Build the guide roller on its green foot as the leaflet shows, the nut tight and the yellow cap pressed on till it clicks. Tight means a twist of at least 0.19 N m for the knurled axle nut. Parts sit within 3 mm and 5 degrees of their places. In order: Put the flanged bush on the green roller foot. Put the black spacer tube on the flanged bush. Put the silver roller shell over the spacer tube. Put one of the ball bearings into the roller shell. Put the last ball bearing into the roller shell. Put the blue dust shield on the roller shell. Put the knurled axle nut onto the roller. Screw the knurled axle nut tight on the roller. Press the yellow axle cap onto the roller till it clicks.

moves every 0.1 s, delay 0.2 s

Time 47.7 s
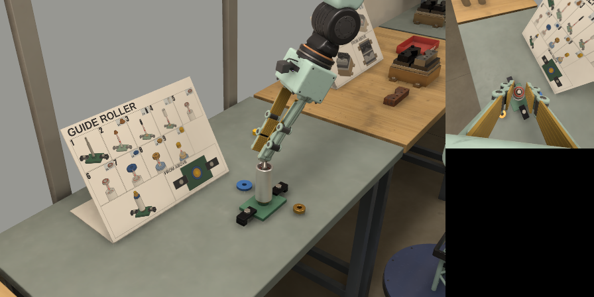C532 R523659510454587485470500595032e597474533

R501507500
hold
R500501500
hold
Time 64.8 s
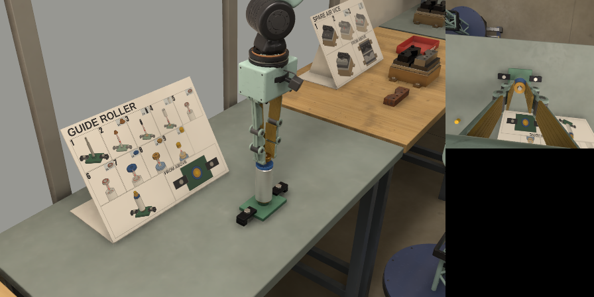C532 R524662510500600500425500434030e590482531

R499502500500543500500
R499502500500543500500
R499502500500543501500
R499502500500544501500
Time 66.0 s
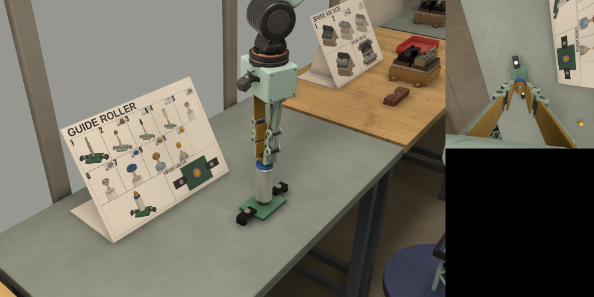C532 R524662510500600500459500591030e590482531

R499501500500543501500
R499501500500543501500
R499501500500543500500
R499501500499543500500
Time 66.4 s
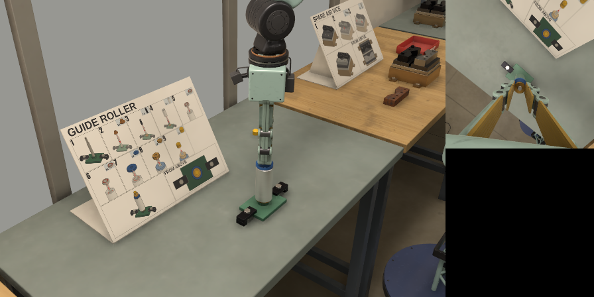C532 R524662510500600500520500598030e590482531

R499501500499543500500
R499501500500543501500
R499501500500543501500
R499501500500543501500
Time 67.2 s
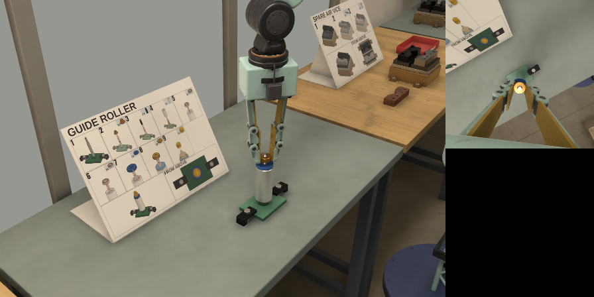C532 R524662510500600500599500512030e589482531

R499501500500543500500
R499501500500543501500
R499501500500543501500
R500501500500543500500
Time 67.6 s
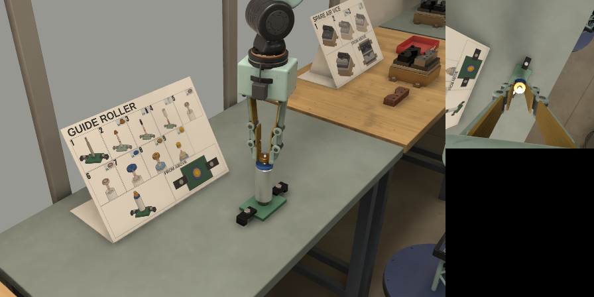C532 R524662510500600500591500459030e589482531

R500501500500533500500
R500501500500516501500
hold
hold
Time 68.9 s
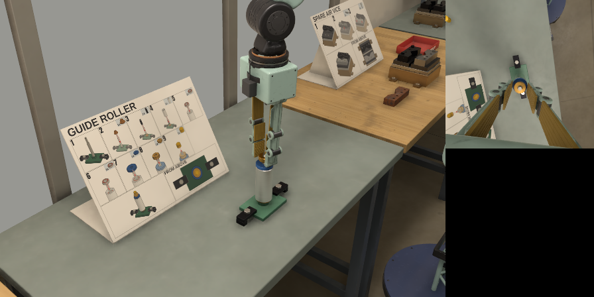C532 R523663510500600500551500414042e589482531

R500500500500459500500
R500500500500457500500
R500500500500457500500
R500500500500457500500
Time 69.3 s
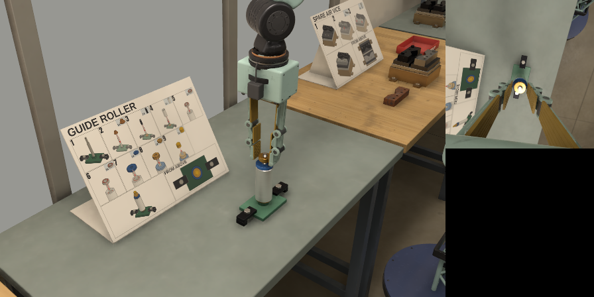C532 R523663510500600500584500446042e589482531

R500500500500458500500
R500500500500458500500
R500500500500458500500
R500500500501458500500
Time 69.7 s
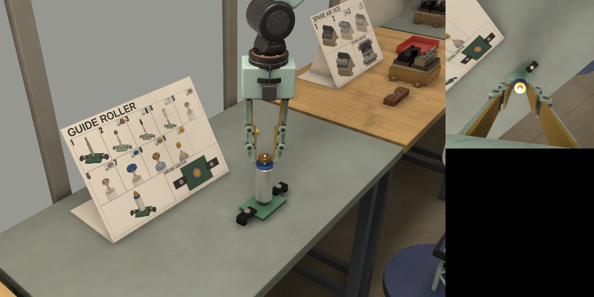C532 R523663510500600500600500506042e589482531

R500500500501458500500
R500500500500457500500
R500500501500457500500
R500499501500458500500
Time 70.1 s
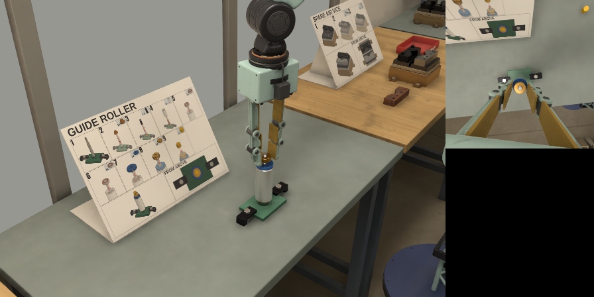C532 R523663510500600500578500563042e589482531

R500499499500458500500
R500500500500458500500
R500501500500457500500
R500500500500458500500
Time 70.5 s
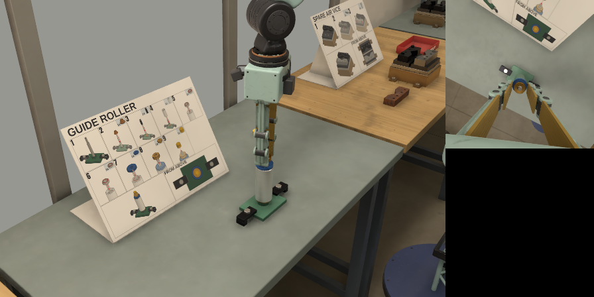C532 R523662510500600500526500596042e590482531

R500500500500458500500
R500500500501458500500
R500500500501458500500
R500500500500458500500
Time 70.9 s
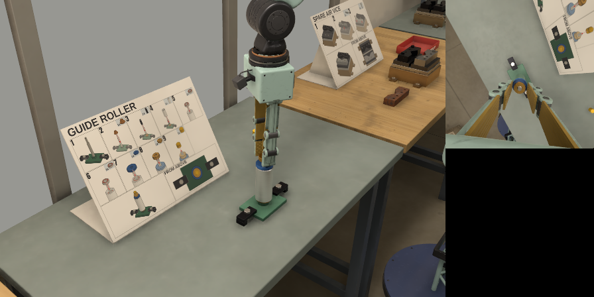C532 R524662510500600500465500594042e589482531

R500500500500457500500
R500500500500457500500
R500500500500458500500
R500499500500458500500
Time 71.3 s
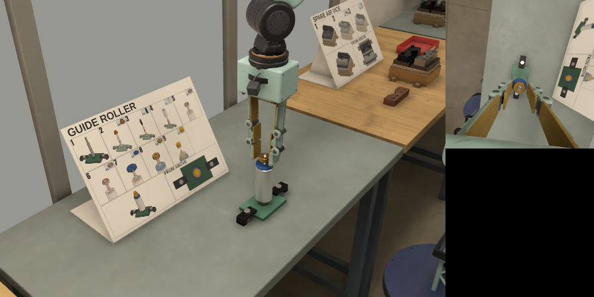C532 R523662510500600500417500555042e589482531

R500500500500458500500
R500500500500458500500
R500500500500458500500
R500500500500458500500
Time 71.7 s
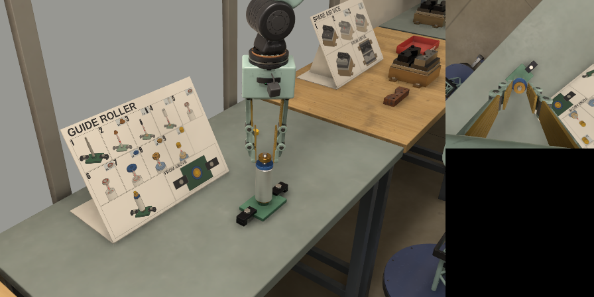C532 R524662510500600500400500497042e589482531

R500500500500458500500
R500500500500457500500
R500500500500457500500
R500500500500458500500
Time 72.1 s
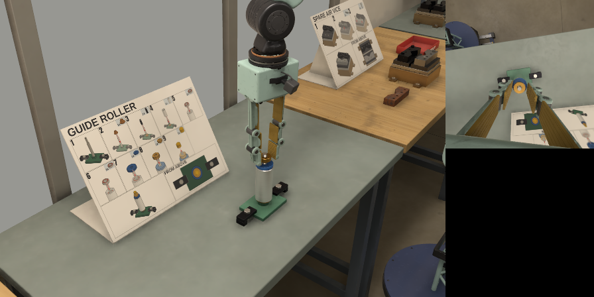C532 R523662510500600500420500439042e589482531

R500500500500458500500
R500500500500458500500
R500499500500458500500
R500500500500467500500
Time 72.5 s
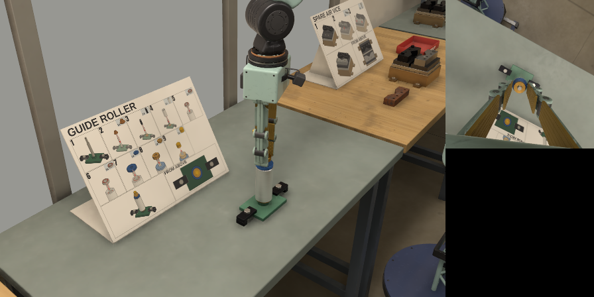C532 R523662510500600500471500404042e589482531

R500500500500483500500
hold
hold
R500500500500501500460
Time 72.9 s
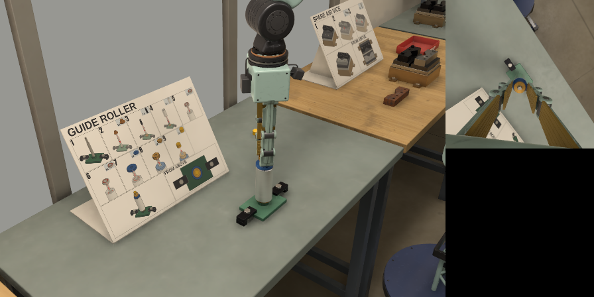C532 R523662510500600500510500400042e589482531

R500500500500501500460
R500500500500500500460
R500500500500500500461
hold
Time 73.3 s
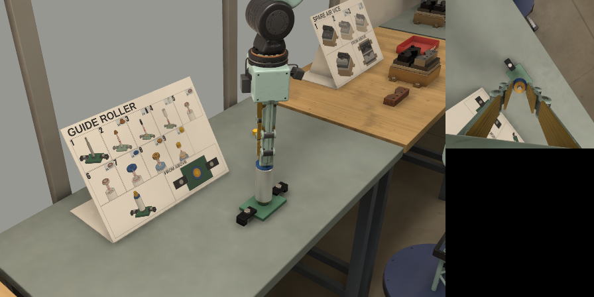C532 R523662510500600500509500400033e589482531

hold
R500500500500509500500
R500500500500526500500
R500500500500539500500
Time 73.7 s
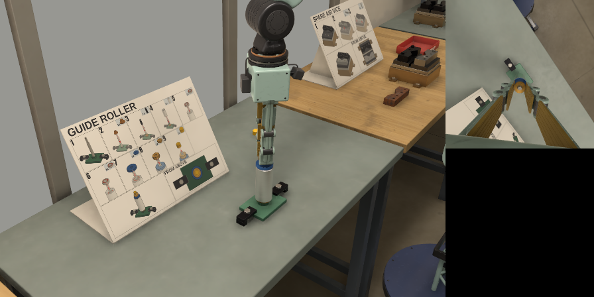C532 R523662510500600500508500400030e589482531

R500500500500542500500
R500500500500542500500
R500500500500542500500
R500500500500543500500
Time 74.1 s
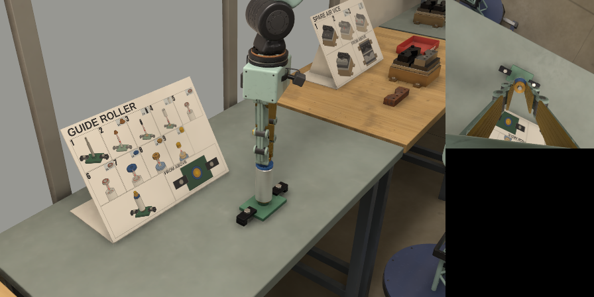C532 R523662510500600500455500411030e589482531

R500500499500543500500
R500500499500542500500
R500500499500542500500
R499500499500542500500
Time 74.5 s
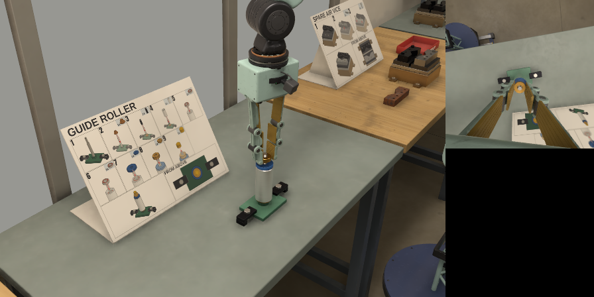C532 R524662510500600500411500454030e589482531

R499500499500543500500
R499500499500543500500
R499500499499542500500
R499500499499542500500
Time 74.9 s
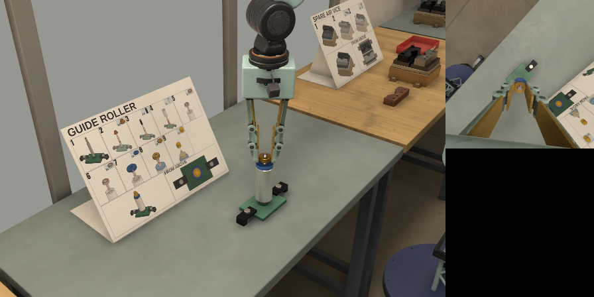C532 R524662510500600501401500514030e589482531

R499500500499542501500
R499500500500542500500
R499500500500543500500
R499500499500543500500
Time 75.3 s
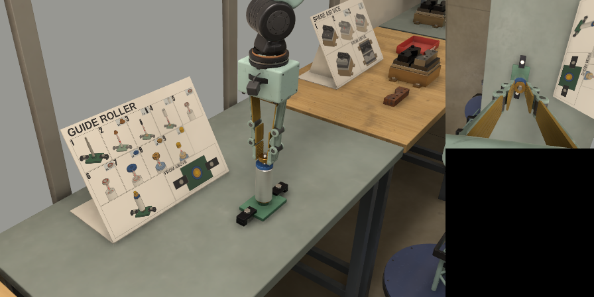C532 R524662510500600500428500569030e589482531

R499500499500542501500
R499500500500542501500
R499500500500542501500
R499500500500543501500
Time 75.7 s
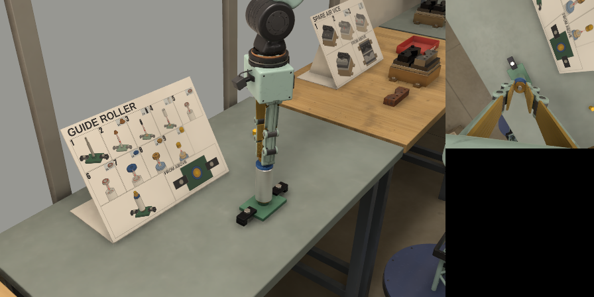C532 R524662510500600500482500598030e589482531

R499500500500543500500
R499500500500542500500
R499500500500542500500
R499500500500542501500
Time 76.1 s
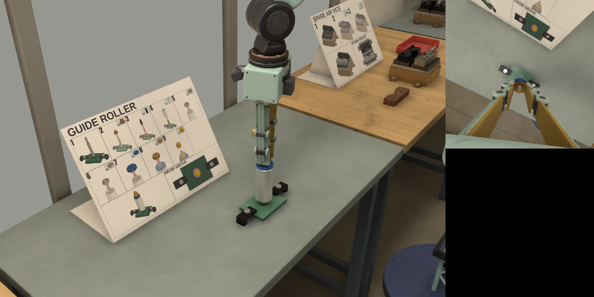C532 R524662510500600500536500593030e589482531

R499500501500542501500
R499500500500543501500
R499500500500543500500
R499500501500542500500
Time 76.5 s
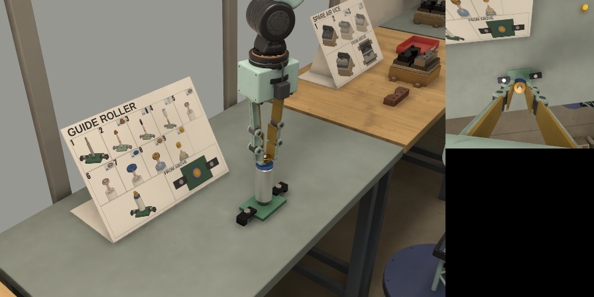C532 R524663510500600500587500549030e589482531

R499500501500542500500
R499500501500542501500
R499500501500543501500
R499500500500543500500
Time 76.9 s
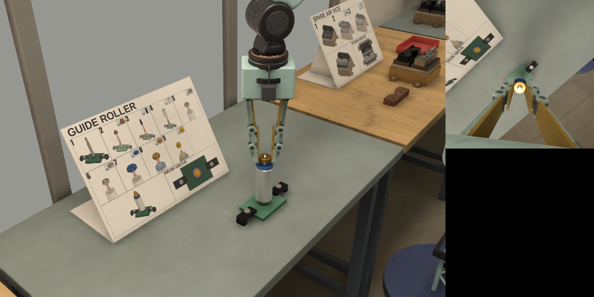C532 R524663510500600500600500496030e589482531

R499500501500542500500
R500500501500542500500
R500500501500540500500
R500500500500525500500
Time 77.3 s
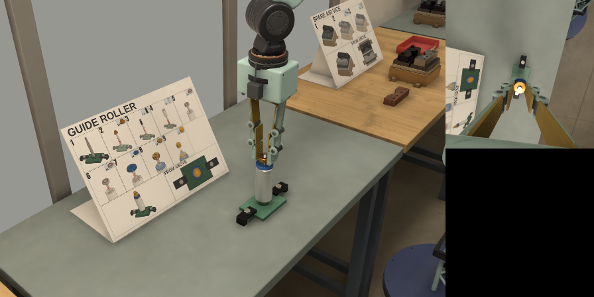C532 R524663510500600500574500433030e589482531

R500500500500510500500
hold
hold
R500500501500499500512
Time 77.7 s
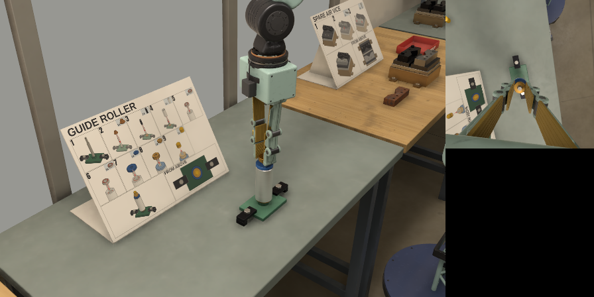C532 R524663510500600500550500413030e589482531

hold
hold
R500500500
hold
hold
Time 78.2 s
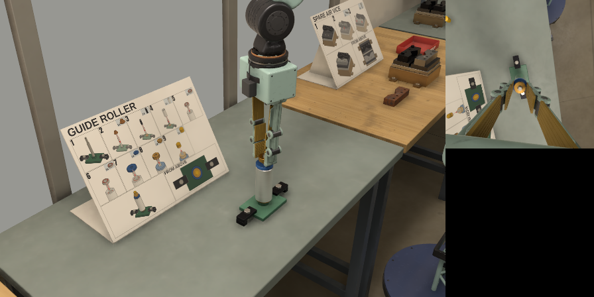C532 R523663510500600500551500414042e589482531

R500500500500497500500
R500500500500483500500
R500500500500467500500
R500500500500459500500
